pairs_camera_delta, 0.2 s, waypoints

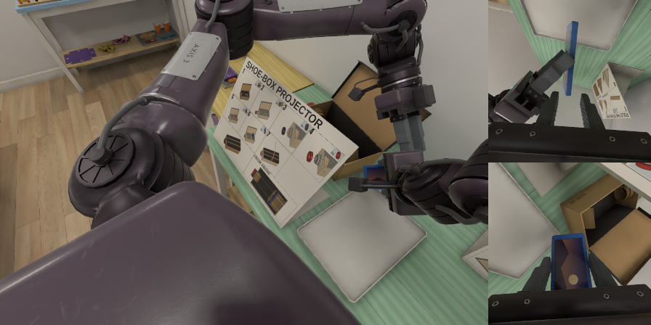R 320 34 469, 30 -1 95, -10 -99 2, 57. L 344 -29 424, 25 97 6, 86 -25 44, 34. Base. Head 54 54. Camera 1347, 0 -59 -81

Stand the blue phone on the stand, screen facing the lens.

R: position x=+0 y=+0 z=-1 rotation rx=+0.0 ry=+0.0 rz=-0.2 grip=-6 | L: position x=+0 y=+4 z=-1 rotation rx=-1.6 ry=+0.3 rz=+2.9 | base forward=+0 left=-1 turn_left=+0.0 | head pan=-0.1 tilt=+0.0
